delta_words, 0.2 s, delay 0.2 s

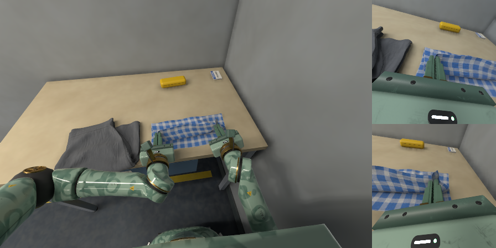R 131 473 352, -14 27 95, 91 -34 23, 2. L -111 471 310, -15 26 95, 99 1 15, 2. Base. Head -6 52. Camera 1317, 0 78 62, 100 0 0

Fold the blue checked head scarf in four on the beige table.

R left 3 up 28 away 23 tipaway 1 tipright 1 close 2 L left 4 up 29 away 21 tipaway 1 close 2 B500500500
